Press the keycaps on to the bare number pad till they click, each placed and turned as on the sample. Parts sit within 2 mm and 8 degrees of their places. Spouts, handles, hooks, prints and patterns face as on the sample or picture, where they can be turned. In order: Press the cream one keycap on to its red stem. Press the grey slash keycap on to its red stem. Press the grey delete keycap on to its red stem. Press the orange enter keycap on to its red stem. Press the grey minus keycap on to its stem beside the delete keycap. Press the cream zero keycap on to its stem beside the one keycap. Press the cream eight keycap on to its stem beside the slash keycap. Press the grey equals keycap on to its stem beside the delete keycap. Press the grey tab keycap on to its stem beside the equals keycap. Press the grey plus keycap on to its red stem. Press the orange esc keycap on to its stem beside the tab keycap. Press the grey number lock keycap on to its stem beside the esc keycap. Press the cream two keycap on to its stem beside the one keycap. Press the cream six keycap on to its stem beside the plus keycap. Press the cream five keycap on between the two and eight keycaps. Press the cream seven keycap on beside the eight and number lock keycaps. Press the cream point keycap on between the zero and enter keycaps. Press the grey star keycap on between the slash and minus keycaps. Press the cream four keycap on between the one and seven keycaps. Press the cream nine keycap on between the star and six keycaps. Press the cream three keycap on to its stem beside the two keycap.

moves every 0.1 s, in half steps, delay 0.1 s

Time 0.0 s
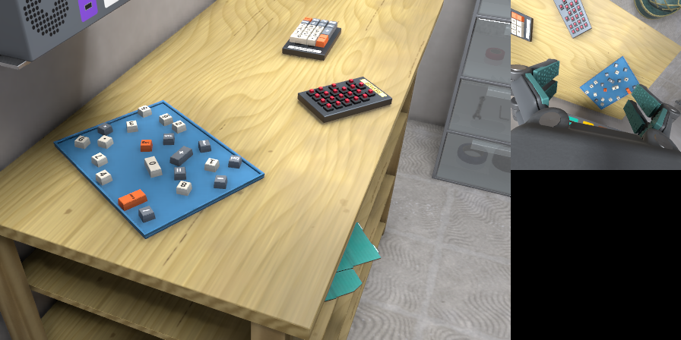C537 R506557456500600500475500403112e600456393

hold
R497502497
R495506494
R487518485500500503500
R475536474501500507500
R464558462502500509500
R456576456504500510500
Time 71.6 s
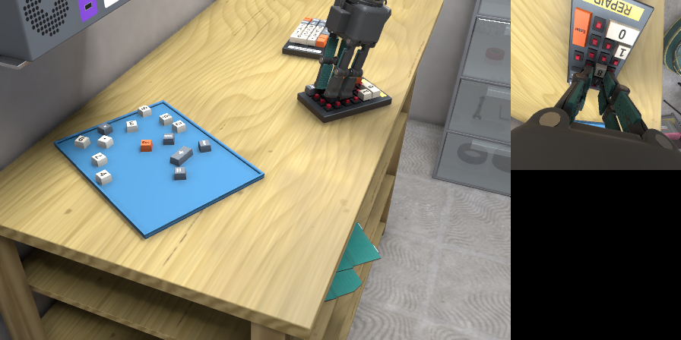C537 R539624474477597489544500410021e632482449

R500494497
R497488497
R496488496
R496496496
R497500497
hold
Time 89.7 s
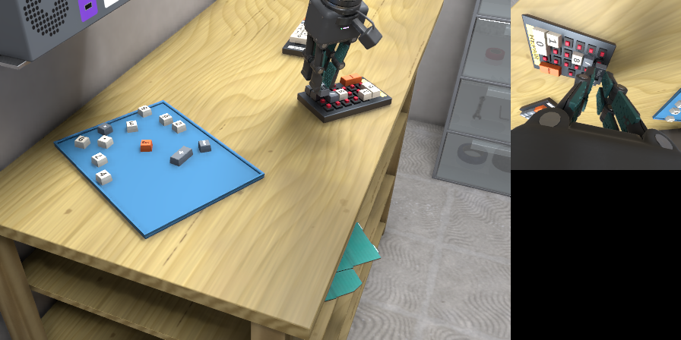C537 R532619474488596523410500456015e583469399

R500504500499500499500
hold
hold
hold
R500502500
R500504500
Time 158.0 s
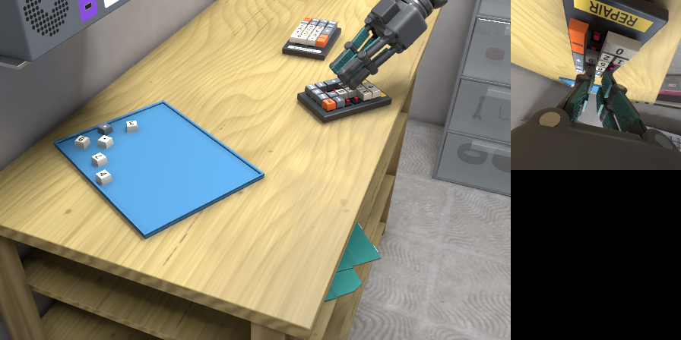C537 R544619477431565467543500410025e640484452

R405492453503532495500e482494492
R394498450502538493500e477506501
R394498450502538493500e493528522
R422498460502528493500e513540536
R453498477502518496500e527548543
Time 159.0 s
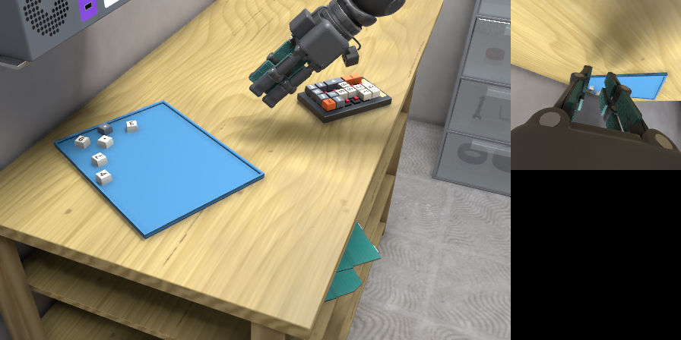C537 R509618460430572499502500400025e645503466

R423496464499526496500e421510495
R404498452499532493500e384494474
R393498445499536493500e365488462
R390498445499538493500e354486447
R390500448499540493500e351484431
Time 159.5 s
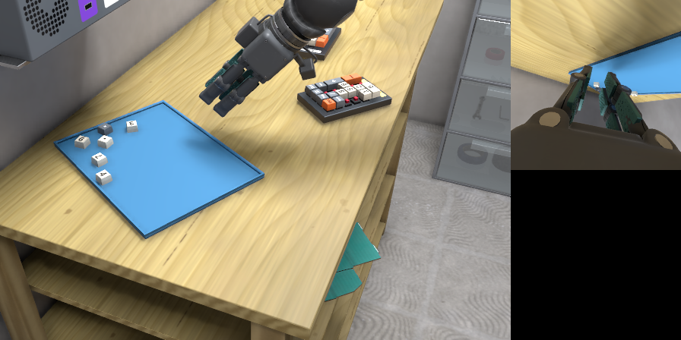C537 R488618451436575515477500403025e622505463

R391504452498540494500
R391510452495538494500
R393512448495538494500
R397514450498536494500
R410516459499530496500
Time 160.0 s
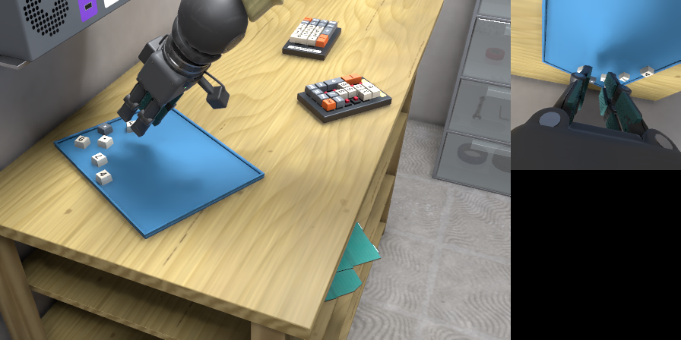C537 R459619438451580533444500417025e584504442

R438516475497520497500
R464510489497512500500
R483504499
R493502501
hold
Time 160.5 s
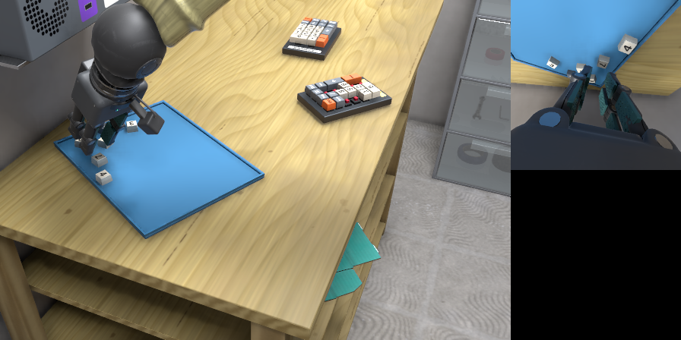C537 R443623432459582540430500429025e566510430

hold
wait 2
R500500500
R501500501
R503500503
R501500501
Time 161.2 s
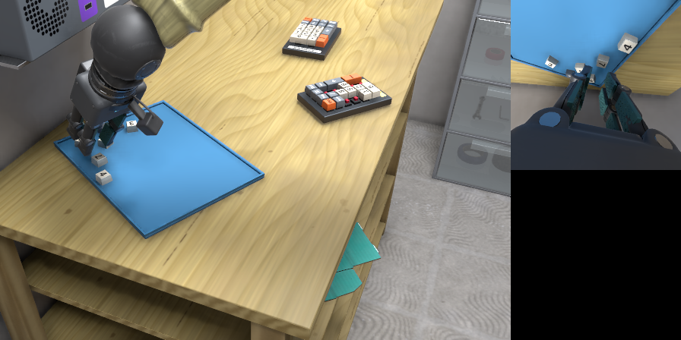C537 R443623432459582540430500428025e566510430

hold
hold
R500504497
R502510496
R502514496
R500514497
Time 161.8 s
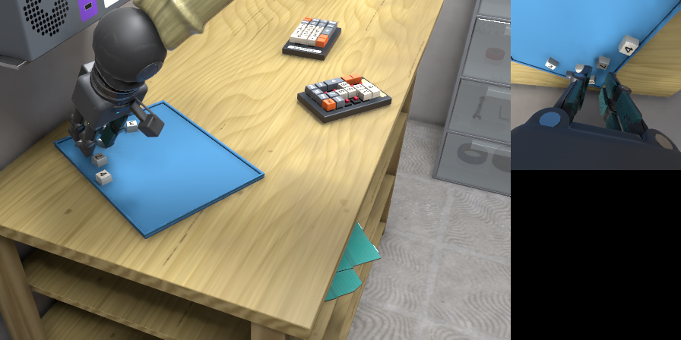C537 R443625432459582540430500428025e566510430

R500510497
hold
hold
R501500499500500500485
hold
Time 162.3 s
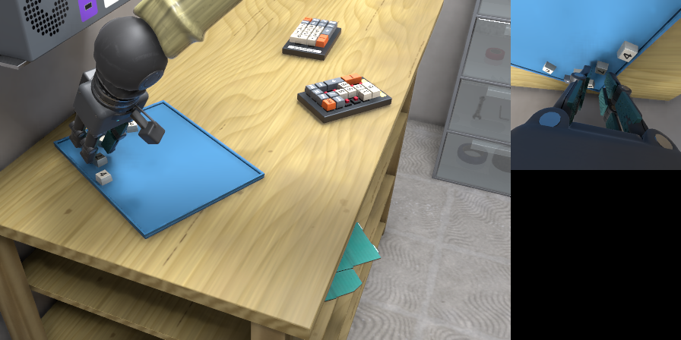C537 R443627432459582540430500428025e565511430

R500500500
R500500500500500500493
hold
hold
R500488500
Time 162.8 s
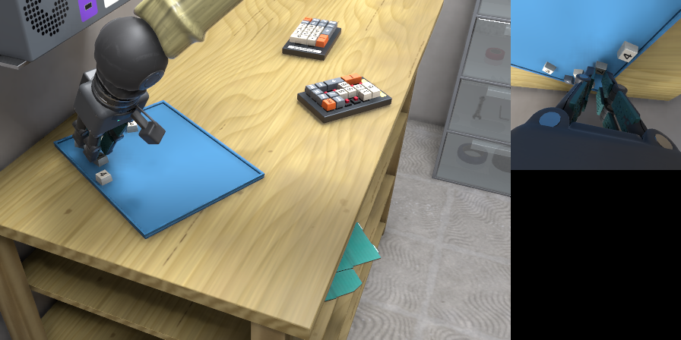C537 R443627432459582540430500428015e565511430

R501474499
R510464499
R524462503500502500500
R555468510500504500500
R587480519501508499500
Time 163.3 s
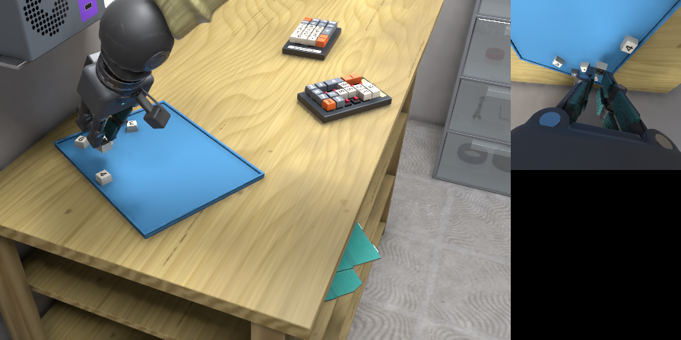C537 R447620433459582540430500429015e569507431

R613490525500510500500
R626496530499512499500e586466549
R630500535499512499500e590474551
R629502538500512497500e591478548
R625502539500512497500
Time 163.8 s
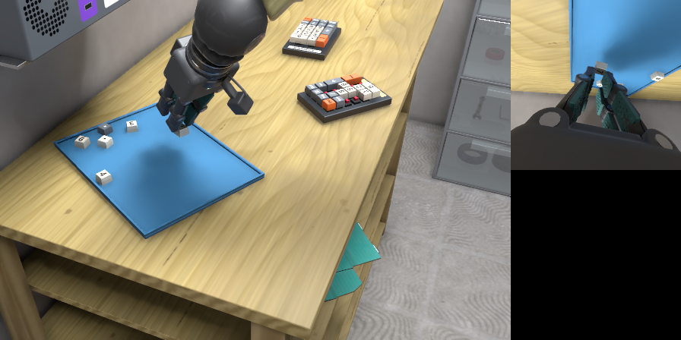C537 R478618441462582544424499436015e589497442

R619500541501512499500
R613500544500512500500
R611500546499512499500
R608500549500514497500e594504540
R605502552500514497500
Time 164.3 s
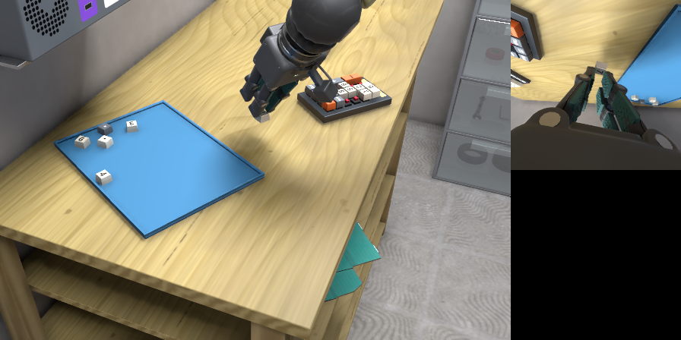C537 R510618452467582547417499444015e615494454

R599502554501512499500
R594500555501512499500
R590500557501512499500
R583500558501512499500e587514519
R565502549501510499500e570514516
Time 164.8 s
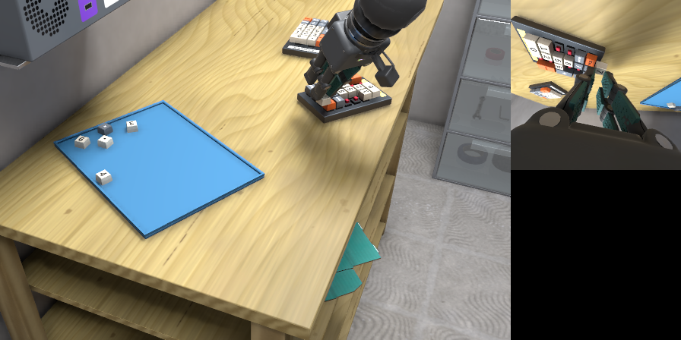C537 R535618466472582550412499452015e641497462

R547504538501508499500
R526504523
R511502509
R503502500
R500502500
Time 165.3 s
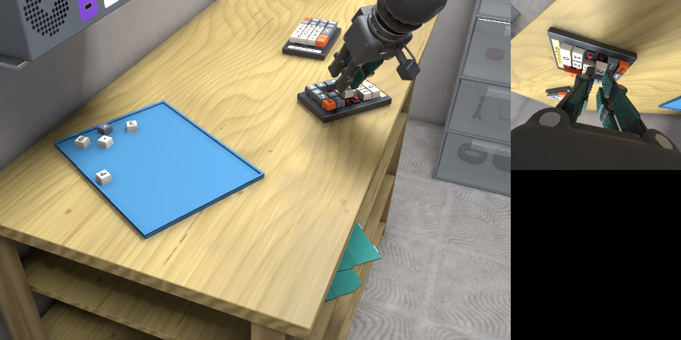C537 R544619473475582552410500456015e653499464

R500502500
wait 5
R499498499
hold
hold
hold
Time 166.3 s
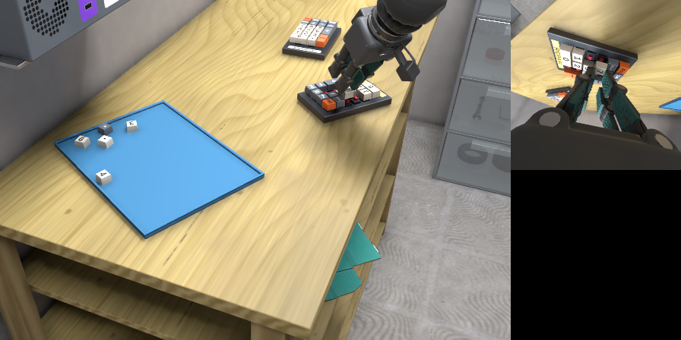C537 R544619473475582552410500456015e652499465

R499502499500502500500
R499504499
R500506500
R500510500
R500512500
R499508499
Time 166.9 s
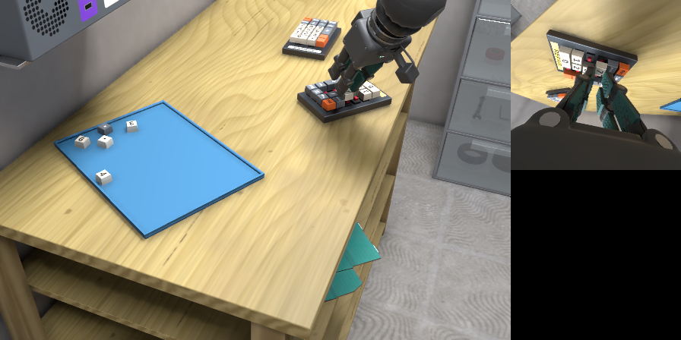C537 R544620473476582552410500457015e652500465

R499504499
R499502499500500500510
R499504499499500501506
hold
R500500500
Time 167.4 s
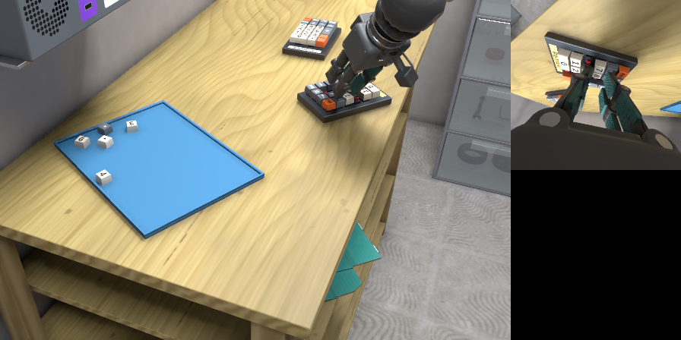C537 R544622473475582552410500457025e651501465

hold
hold
R501498501
R500496503
R500496503
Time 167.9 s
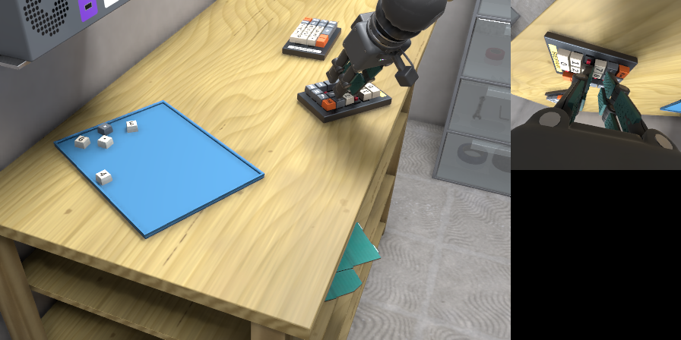C537 R544621474475582552410499457021e652501465

R500498503
hold
hold
R501500499500500500479
hold
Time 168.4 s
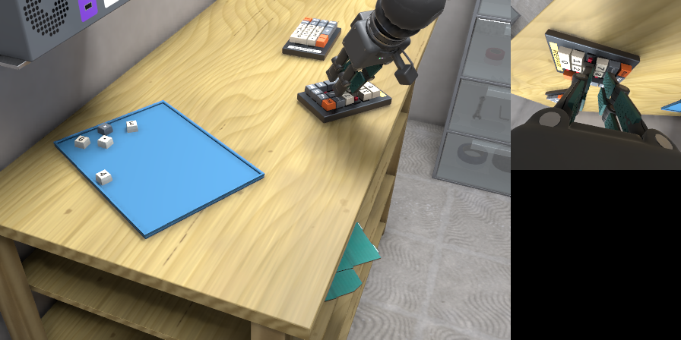C537 R544621474475582552410500457021e652501465

hold
hold
hold
R499504499
R500510500e494510505
R499516501e494514508
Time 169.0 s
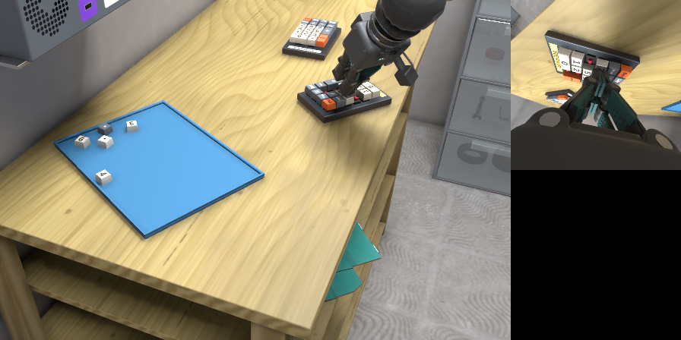C537 R544622474475582552410500457000e652501465

R498524504e490518509
R497530505e490518509
R497534505e490518509
Re490522509
R498534507
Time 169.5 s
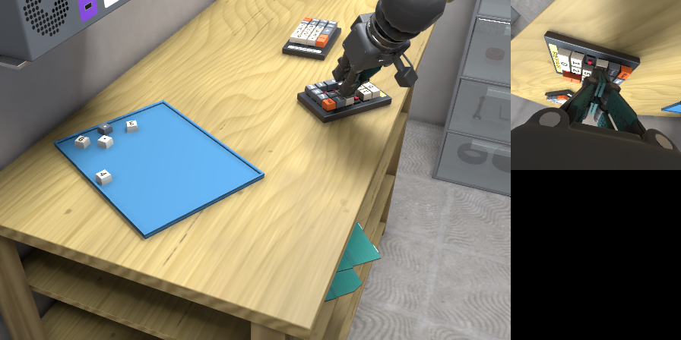C537 R544622474475582552410500457000e651502466

hold
hold
R498518504
R500500500
R499492499e503494497
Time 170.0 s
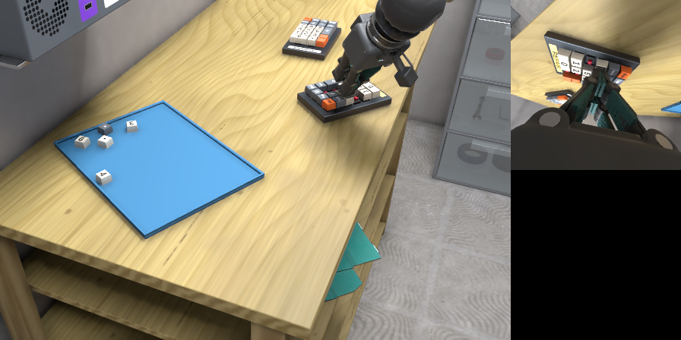C537 R544622474475582552410500457000e651502466

R495484497500500500519e500494497
R476480491501496499500e486492496
R454480484503492500500
R422488475501486501500
R397494465501480501500
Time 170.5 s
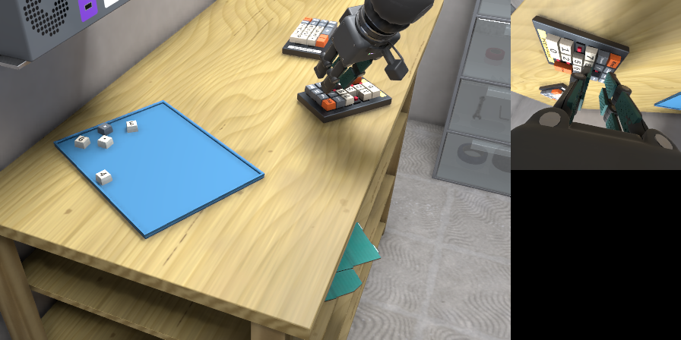C537 R537618472473582551411500454025e648500464

R383496462504476502500e401496481
R378496459503476503500e402498480
R379498460503476503500e404500476
R376498460503474503500e405502472
R376498460501474504500e410506470
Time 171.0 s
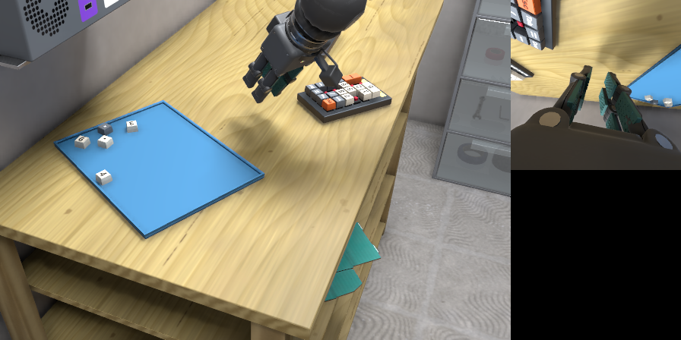C537 R505618462462580547423501436025e623498459

R376496460501476504500e413508468
R378496459501476504500e413512465
R378498459501476504500e416516465
R376502460502474506500e416522465
R378508461504474504500e416528465
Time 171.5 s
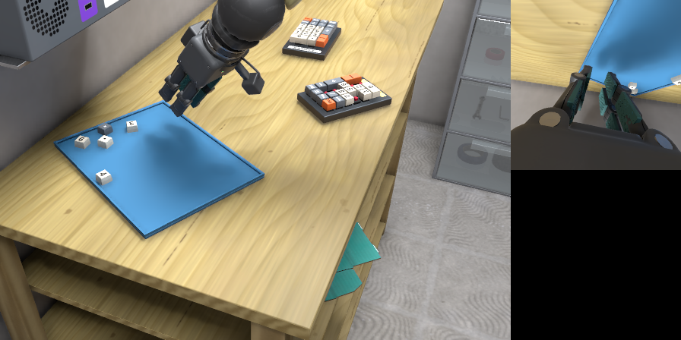C537 R472618452451579538439500421025e598500449

R385514463503476503500
R394516468501480504500
R421514477501486504500
R448510487500490503500
R472504495500494503500
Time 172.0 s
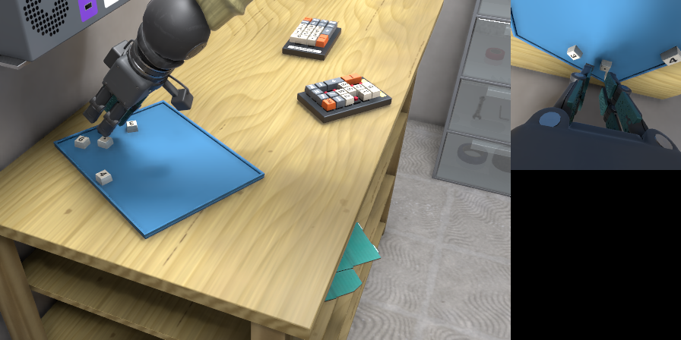C537 R446623444444577530453500412025e577508440

R489500502
hold
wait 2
R500500500
hold
hold
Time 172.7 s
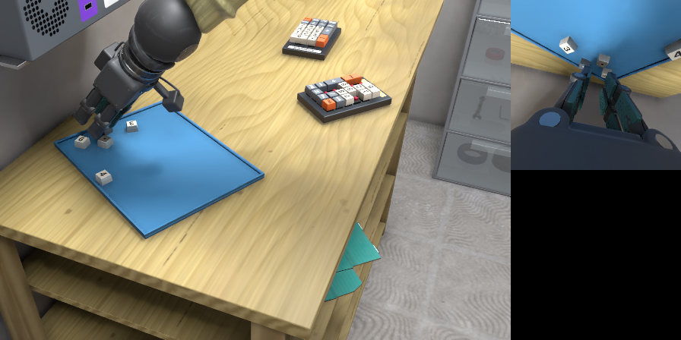C537 R443623444443577529455500411025e575510439

R500500500
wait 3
R500506497
R500512497500502500500
R500516497
R499516499
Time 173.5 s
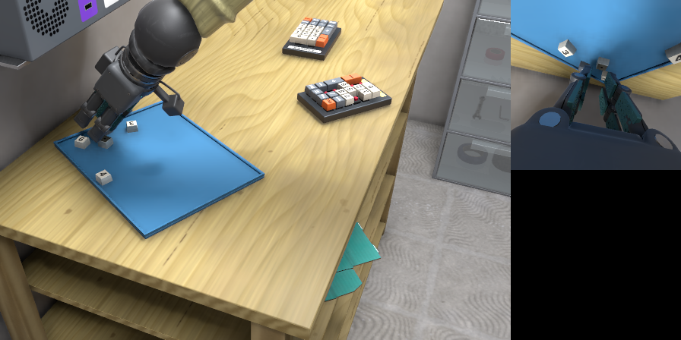C537 R443625444443577529454500411025e574511439

R499510499
R499504499
hold
hold
R501498499500500500485
hold
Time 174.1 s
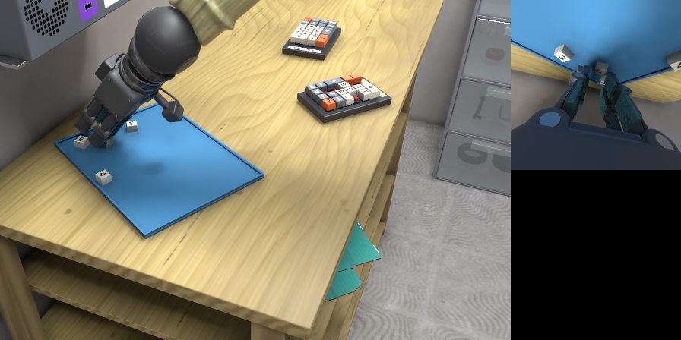C537 R443627444443577529454500411025e573512439

hold
hold
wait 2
R500500500500500500490
R500496500
R499486499
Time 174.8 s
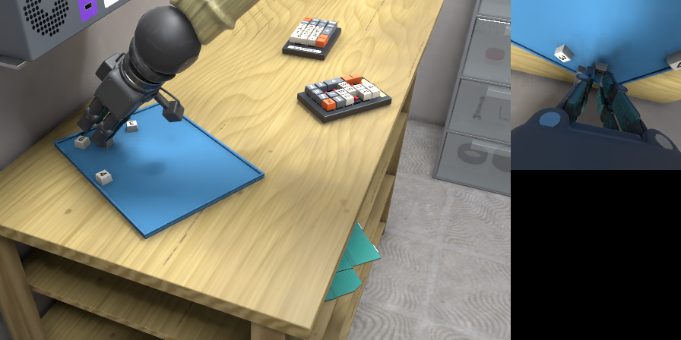C537 R443627444443577529454500411016e573512439

R501474499
R508464501
R519462507500502500500
R548470519500508500500
R577480530500514500500e559472531
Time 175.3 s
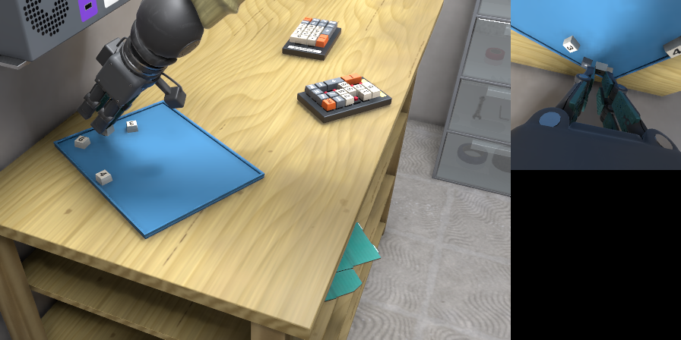C537 R444622444443577530454500411015e577508440

R601488542500518500500e574476541
R615496548501520499500e582480545
R620502548500520497500
R623502549499522499500
R623500549500522500500
